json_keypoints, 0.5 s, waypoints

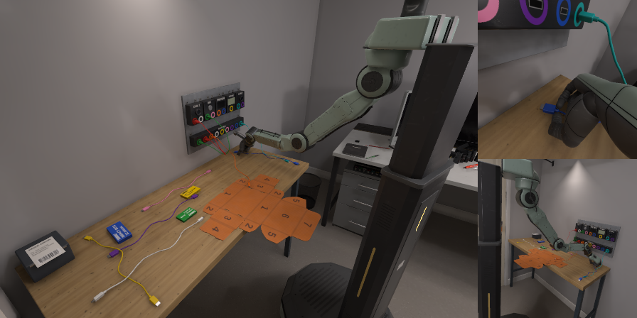R 849 71 -2, 34 29 -90, 65 -76 0, 3, tips 23 39 128, 25 71 131, 8 52 80, -14 50 71. Base. Camera -363 879 689, 74 -50 -45, -56 -83 0
{"arm": {"points": [808.4, 35.7, 105.5, 841.2, 79.6, -1.9, 856.4, 61.9, -1.9], "thumb": [22.5, 39.4, 128.3], "index": [24.7, 71.4, 130.5], "middle": [8.2, 52.3, 79.6], "ring": [-13.7, 49.7, 71.1]}, "base": [0.0, 0.0, 0.000]}

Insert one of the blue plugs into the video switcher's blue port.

{"arm": {"points": [767.4, 34.2, 162.3, 812.6, 65.8, 55.3, 821.0, 47.6, 55.3], "thumb": [23.4, 48.9, 124.0], "index": [25.9, 61.7, 125.9], "middle": [8.2, 53.8, 75.5], "ring": [-13.8, 51.5, 66.9]}}
